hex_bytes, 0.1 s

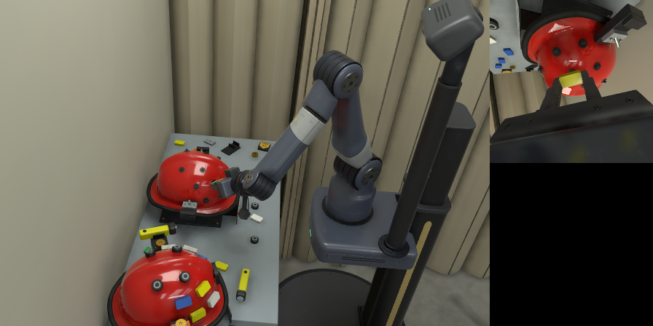R -27 938 1111, -46 58 67, -82 0 -57, 37. Base. Camera 1125, 3 61 79, 100 -5 0

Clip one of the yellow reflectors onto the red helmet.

7F1809837800800800FFF800800800
